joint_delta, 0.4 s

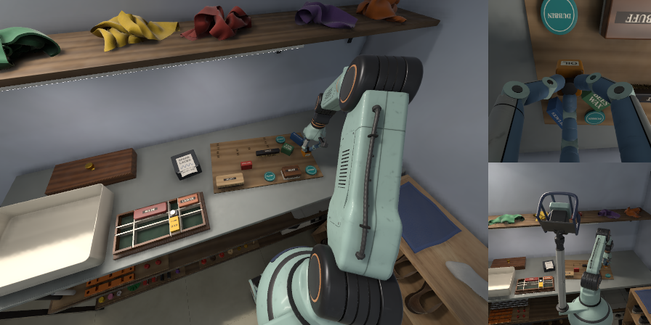R joints 31 46 86 3 44 -85, 492 -299 117, 1 -1 -100, 61 79 0, 14, tips 0 -15 146, 13 7 146, -14 8 146. Torso joints 321. Base. Head -19 53. Camera 38 186 765, 57 -19 -80, -32 -95 0

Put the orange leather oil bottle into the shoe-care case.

R394425645496430596486t500511494i486491492m514491492
